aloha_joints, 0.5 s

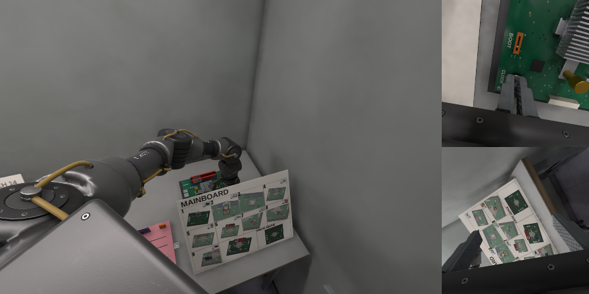R joints -23 34 -34 132 0 -34 -65, 324 -129 980, 67 54 -51, -51 -16 -85, 110. L joints 60 26 -91 52 -62 -12 77, 555 303 834, 0 0 -100, 59 81 0, 6. Torso joints 924. Base. Head 34 43. Camera 114 45 1625, 60 41 -69, 57 -82 0
[1.041, 0.450, -1.586, 0.916, -1.080, -0.218, 1.352, 0.06, -0.405, 0.594, -0.592, 2.296, -0.006, -0.594, -1.135, 1.00, 0.924, 0.000, 0.000, 0.000, 0.602, 0.758]

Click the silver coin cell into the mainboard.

[1.040, 0.461, -1.581, 0.943, -1.087, -0.227, 1.363, 0.07, -0.406, 0.595, -0.591, 2.300, -0.006, -0.597, -1.135, 1.00, 0.923, 0.000, 0.000, -0.001, 0.601, 0.758]
